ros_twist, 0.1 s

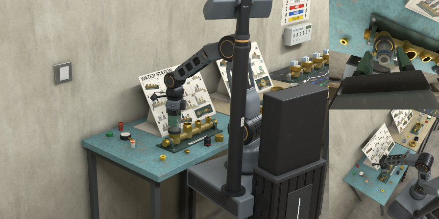R 408 94 121, 0 0 -100, 67 -75 0, 58. Camera -1162 1212 885, 78 -53 -35, -56 -83 0

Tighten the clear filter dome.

twist: {linear: {x: 0.000, y: 0.000, z: 0.000}, angular: {x: 0.00, y: 0.00, z: -0.81}}
gripper: {position: 0.073}
